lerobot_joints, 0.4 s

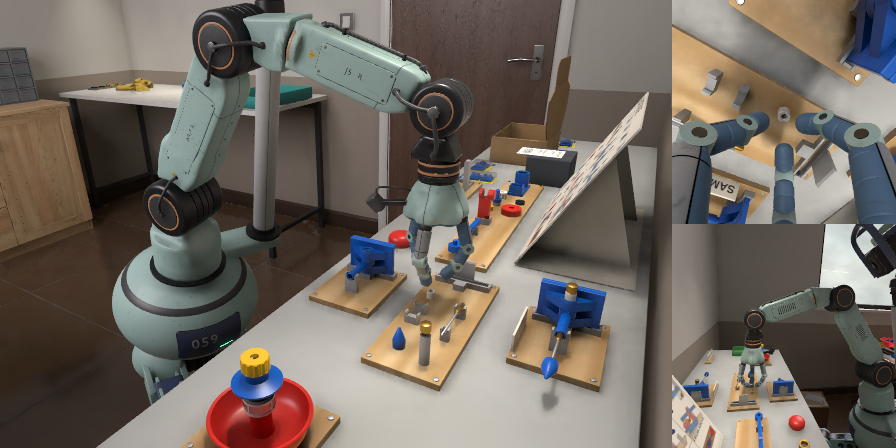R joints -29 15 83 -7 69 -84, 476 237 838, 0 0 -100, -42 91 0, 27, tips 0 -23 146, 18 10 146, -17 10 145. Torso joints 23. Base. Camera 963 -249 1202, -78 50 -39, 55 84 -2
{"j1.pos": -29.4, "j2.pos": 15.3, "j3.pos": 83.2, "j4.pos": -7.3, "j5.pos": 69.3, "j6.pos": -83.7, "grip.pos": 19, "thumb_x.pos": 0.0, "thumb_y.pos": -23.2, "thumb_z.pos": 146.1, "index_x.pos": 17.6, "index_y.pos": 10.2, "index_z.pos": 145.5, "middle_x.pos": -17.5, "middle_y.pos": 10.2, "middle_z.pos": 145.4, "t1.pos": 23.3, "forward.pos": 0.0, "left.pos": 0.0, "turn_left.pos": 0.0}

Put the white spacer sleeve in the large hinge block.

{"j1.pos": -28.8, "j2.pos": 16.2, "j3.pos": 86.0, "j4.pos": -6.9, "j5.pos": 65.3, "j6.pos": -84.0, "grip.pos": 16, "thumb_x.pos": 0.0, "thumb_y.pos": -19.1, "thumb_z.pos": 144.6, "index_x.pos": 14.2, "index_y.pos": 8.0, "index_z.pos": 144.4, "middle_x.pos": -14.0, "middle_y.pos": 8.0, "middle_z.pos": 144.3, "t1.pos": 23.3, "forward.pos": 0.0, "left.pos": 0.0, "turn_left.pos": 0.0}
